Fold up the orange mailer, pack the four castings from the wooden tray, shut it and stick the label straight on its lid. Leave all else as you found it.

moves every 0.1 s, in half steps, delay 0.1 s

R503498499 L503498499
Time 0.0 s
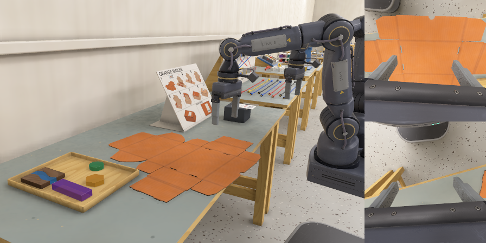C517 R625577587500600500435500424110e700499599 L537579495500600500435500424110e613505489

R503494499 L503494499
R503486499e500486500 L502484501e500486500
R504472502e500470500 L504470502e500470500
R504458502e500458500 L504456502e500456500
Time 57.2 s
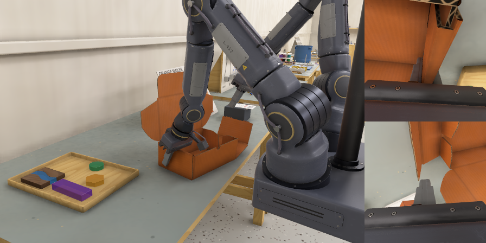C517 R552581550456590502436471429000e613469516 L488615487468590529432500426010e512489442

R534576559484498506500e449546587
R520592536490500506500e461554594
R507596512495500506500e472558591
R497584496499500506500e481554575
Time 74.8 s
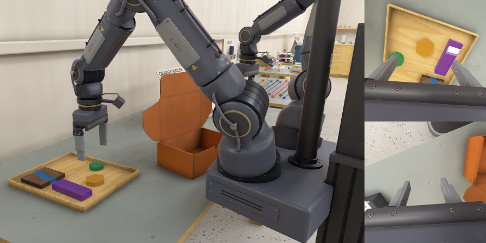C517 R564570554500600500432500427060e615468512 L436593457500600500472500404109e478484416

hold
L501518498500502500462
L501538498
L503552499
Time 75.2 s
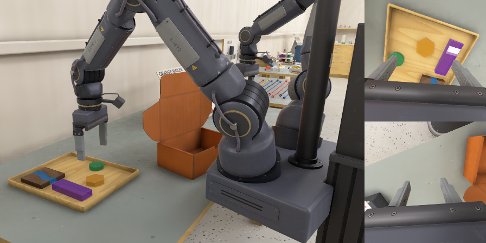C517 R564570554500600500432500427060e615468512 L435594458500600500472500404109e478484416

L503550499
L503548499
L503546499
L501546498e475528510
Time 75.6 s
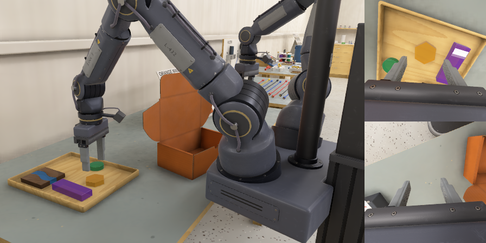C517 R564570554500600500432500427060e615468512 L436606458500600500471500404071e472490420

L501544498
L501542498
L503536499
L503520499
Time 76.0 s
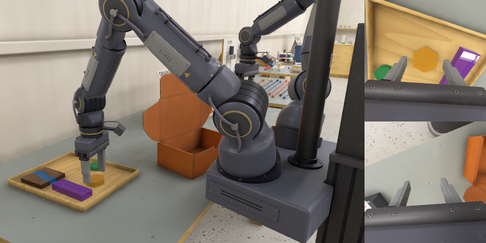C517 R564570554500600500432500427060e616468512 L436614458500600500471500404071e468494422

L503506499
hold
L500498500500500500460
L500498500500500500460
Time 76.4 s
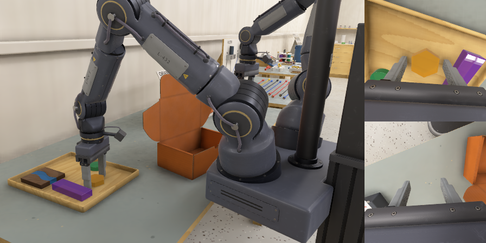C517 R564570554500600500432500427060e616468512 L436617458500600500471500404071e467496423

L501498498500500500460
hold
L501498498500500500460
L502498501500500500460
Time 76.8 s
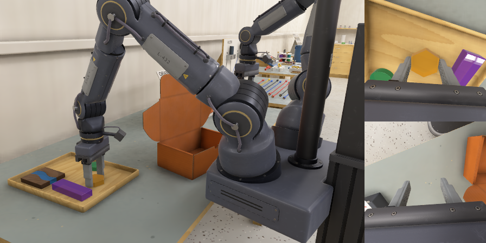C517 R564570554500600500432500427060e616468512 L436617457500600500471500404051e467496422

L502498501500500500490
L503498499500500500490
L501498498500500500490
hold
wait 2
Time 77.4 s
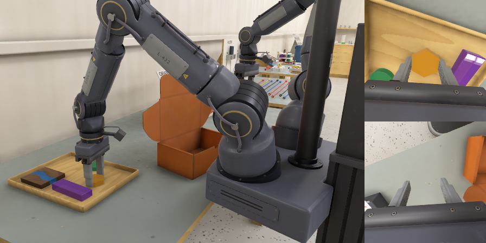C517 R564570554500600500432500427060e616468512 L436617458500600500471500404051e467496422

hold
hold
hold
L503498499
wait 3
L502472501
L502442501
L503408499
L510388498
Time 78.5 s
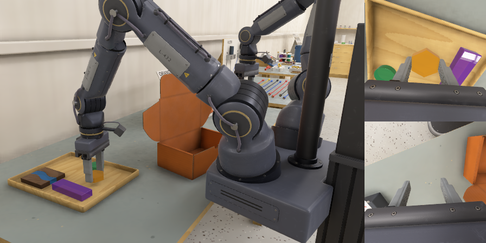C517 R564570554500600500432500427060e616468512 L436610458500600500471500404051e472490419

L535384501500502500500
L564396505500504500500
L596422509500506500500
L618448513500508500500
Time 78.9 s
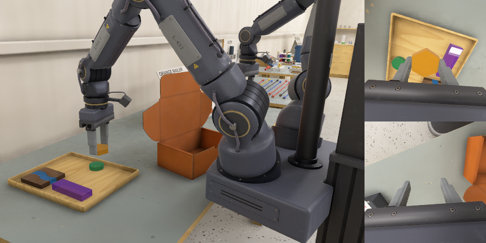C517 R564570554500600500432500427060e615468512 L444588458500600500469500405051e487478412

L630464512498510499500
L632470513499510497500
L631474519501510498500
L628480529501512498500
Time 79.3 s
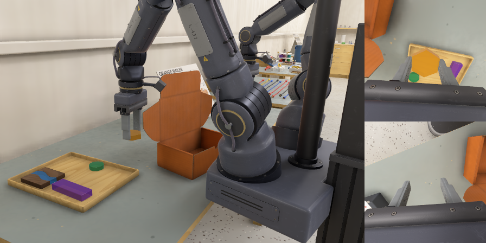C517 R564570554500600500432500427060e615468512 L470580461500600500463500407051e499472407

L625488545501516498500
L614500562501520498500
L599514584501526498500e467510573
L582526597500528500500e455520603
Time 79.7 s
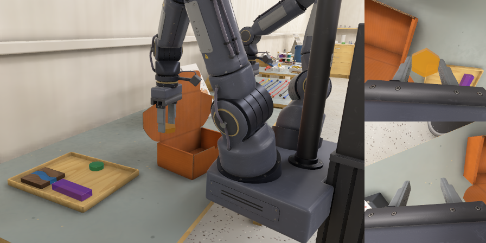C517 R564570554500600500432500427060e615468512 L494579471500600500452500412051e499471413

L560536607500528500500e456528619
L540538601501526498500
L523532582503520499500
L511524554502514501500
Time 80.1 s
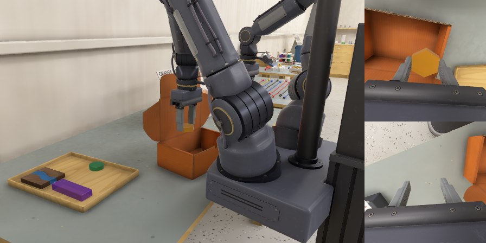C517 R564570554500600500432500427060e615468512 L505586492500600499436499423051e492477436

L505512527502508501500
L502504510
hold
hold
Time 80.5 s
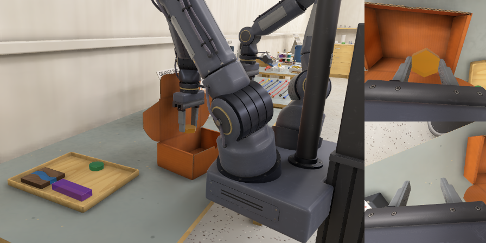C517 R564570554500600500432500427060e616468512 L506588498500600500433500426051e491479440

hold
hold
L499498497
hold
L499500497
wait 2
L501498498
L501516498
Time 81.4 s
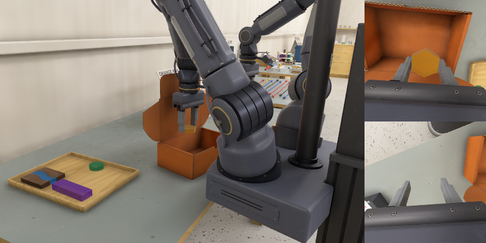C517 R564570554500600500432500427060e615468512 L505588498500600500433500426051e491479440

L501550498
L501582498
L501600498
L501592498
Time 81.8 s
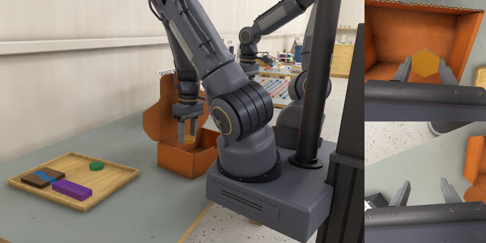C517 R564570554500600500432500427060e615468512 L505603498500600500433500426051e489484450

L502574496
L501554498
L501544498
L500530500500500500510
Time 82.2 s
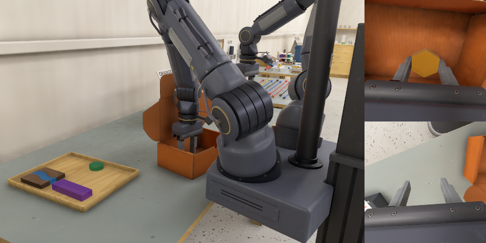C517 R564570554500600500432500427060e616468512 L506616498500600500433500426051e489491460

L499514497500500500509
L501502498
hold
hold
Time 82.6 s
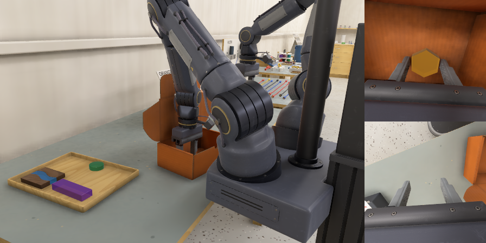C517 R564570554500600500432500427060e616468512 L505618498500600500433500426060e489492461

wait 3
L501466498
L501430498e493466446
L499394497e494450420
L496382489500496500524e504446409
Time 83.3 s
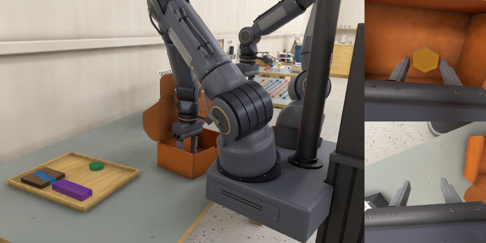C517 R564570554500600500432500427060e615468512 L506611498500600500433500426060e489488456

L485394462500480500500
L471418426500462500500
L459458396500446500500
L452488383500436500500
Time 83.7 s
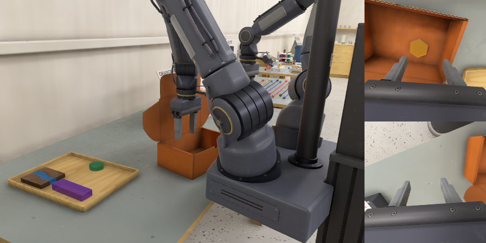C517 R564570554500600500432500427060e615468512 L502591491500600500443500418078e492477435

L450504378498434499500
L447506376498432499500
L447506390500434500500
L440506400500432500500
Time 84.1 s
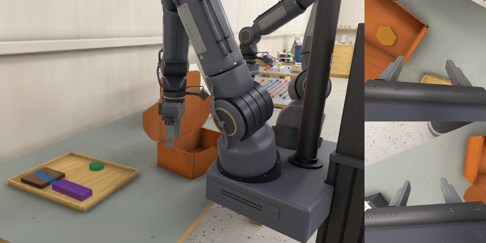C517 R564570554500600500432500427060e615468512 L493590467500600500485500401084e497472416

L429506421500432500500
L418506445500432500500
L403506480497434501500
L394504513497436501500
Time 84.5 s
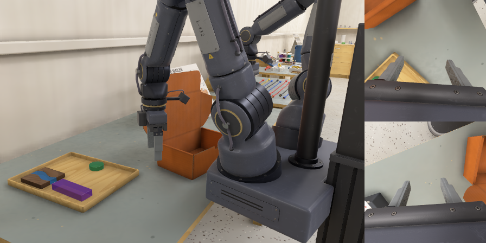C517 R564570554500600500432500427060e615468512 L476591449501600501538501408084e498472408

L390504549499444502500
L394504573499452502500e436534563
L397504590500458500500
L403502591502462501500
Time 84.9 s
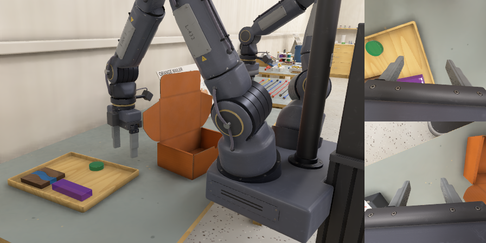C517 R564570554500600500432500427060e615468512 L456592458500600500568500426084e489476416

L411500588501466503500
L418500582501468503500
L437502565500476500500
L454502544502484501500
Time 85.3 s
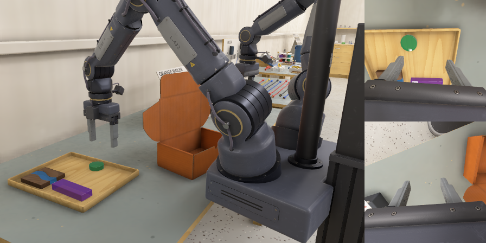C517 R564570554500600500432500427060e616468512 L437593476500600500584500446084e479485431

L475500524501492503500
hold
L502498501
L503498499500500500500
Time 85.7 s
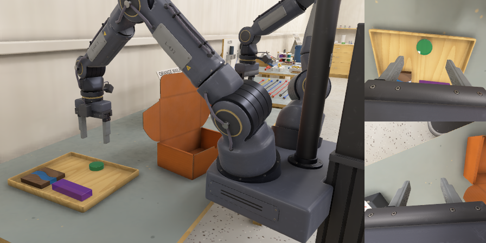C517 R564570554500600500432500427060e616468512 L431593482500600500588500453084e476489436

hold
L501498498
L501504498500500500484
L500528500
L499556502
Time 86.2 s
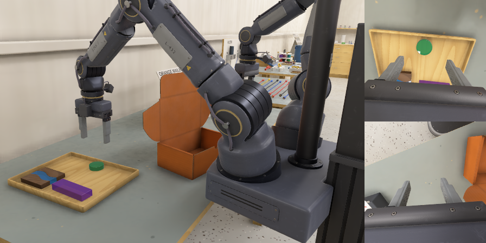C517 R564570554500600500432500427060e616468512 L431593482500600500588500453084e476489436

L499570502
L499568502502500501500
L502560501
L503550499e480530510
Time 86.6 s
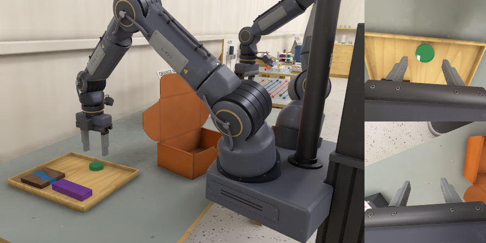C517 R564570554500600500432500427060e616468512 L430608483500600500588500453068e471497441

L503544499
L501538498
L501524498
L500508500
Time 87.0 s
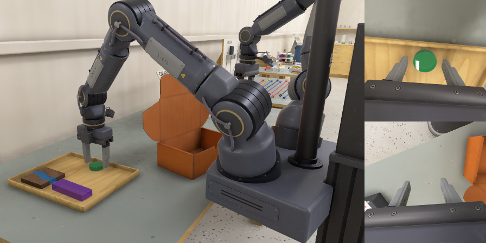C517 R564570554500600500432500427060e616468512 L431616483500600500588500453068e468501443

hold
L503498499500500500460
L501498498500500500460
L501498498500500500460
hold
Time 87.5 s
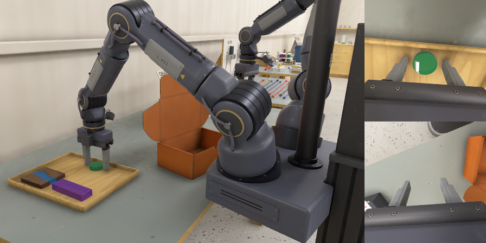C517 R564570554500600500432500427060e616468512 L430617483500600500588500453060e468502443

L503498499500500500460
L503498499500500500490
L500498500500500500490
L500498500500500500490
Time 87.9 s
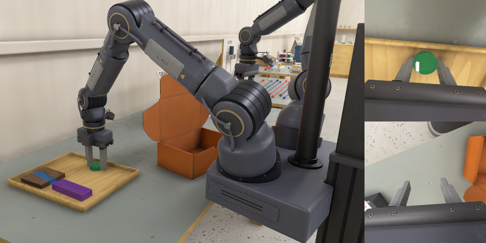C517 R564570554500600500432500427060e616468512 L431617483500600500588500453046e468502443

hold
hold
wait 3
L501470498
L501436498
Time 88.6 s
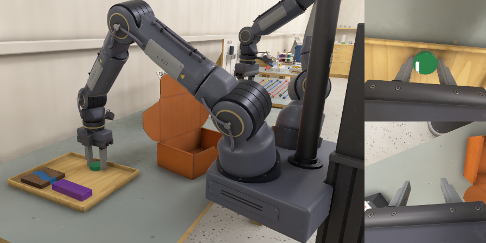C517 R564570554500600500432500427060e616468512 L431617483500600500588500453046e468502443

L504398497
L512382488500504500500
L535392464500516500500
L563414435500530500500
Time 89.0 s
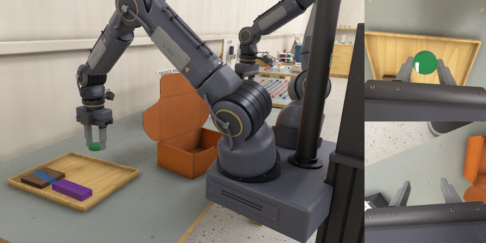C517 R564570554500600500432500427060e616468512 L432597481500600500587500451046e474492438

L586450410500540500500
L598480399498546499500e553448408
L603500401498550499500
L608500410498554499500
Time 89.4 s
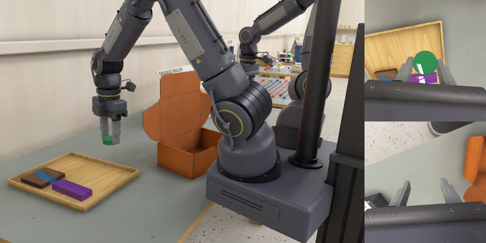C517 R564570554500600500432500427060e615468512 L452588461499600500567501425046e489476417

L617500432501562498500
L617500461499566497500
L610500498498570499500
L604500528500570500500
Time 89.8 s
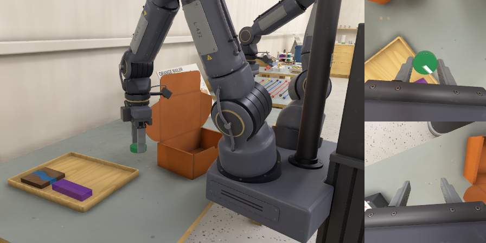C517 R564570554500600500432500427060e615468512 L475588453500600500527500404046e499471407

L598498554500570500500
L593498569501570498500
L594500581501572498500
L591500582501568498500
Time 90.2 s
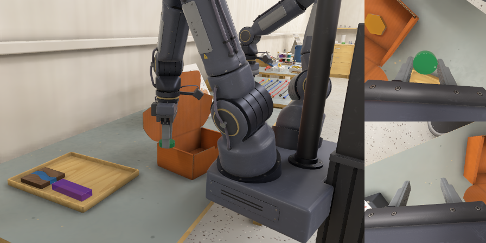C517 R564570554500600500432500427060e615468512 L491588464500600500483500401046e499471411

L587500582500566500500
L578498573500560500500
L563498557500548500500
L543498539501534498500
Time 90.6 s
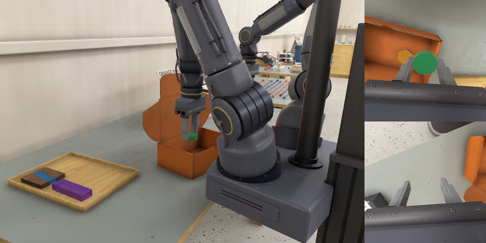C517 R564570554500600500432500427060e615468512 L509588481499600499439499421046e496473428

L524500520501518498500
hold
hold
hold
